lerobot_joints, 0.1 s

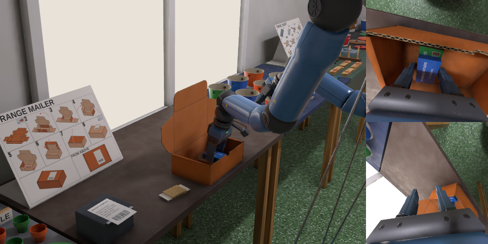R joints 5 -16 129 3 -80 -66, 441 -238 935, 55 0 -84, -73 48 -48, 45. L joints -34 21 65 -7 -77 35, 525 -52 792, 21 0 -98, -1 100 0, 61. Torso joints 726. Base. Camera -215 1233 1513, 53 -76 -37, -82 -57 1
{"right_j1.pos": 5.2, "right_j2.pos": -16.5, "right_j3.pos": 129.5, "right_j4.pos": 2.6, "right_j5.pos": -79.9, "right_j6.pos": -65.9, "right_grip.pos": 48, "left_j1.pos": -33.8, "left_j2.pos": 21.3, "left_j3.pos": 65.3, "left_j4.pos": -6.9, "left_j5.pos": -76.9, "left_j6.pos": 35.2, "left_grip.pos": 65, "t1.pos": 726.3, "forward.pos": 0.0, "left.pos": 0.0, "turn_left.pos": 0.0}

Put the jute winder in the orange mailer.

{"right_j1.pos": 5.1, "right_j2.pos": -16.5, "right_j3.pos": 129.5, "right_j4.pos": 2.6, "right_j5.pos": -79.9, "right_j6.pos": -65.8, "right_grip.pos": 48, "left_j1.pos": -33.9, "left_j2.pos": 20.8, "left_j3.pos": 67.8, "left_j4.pos": -6.9, "left_j5.pos": -78.8, "left_j6.pos": 35.0, "left_grip.pos": 65, "t1.pos": 726.4, "forward.pos": 0.0, "left.pos": 0.0, "turn_left.pos": 0.0}
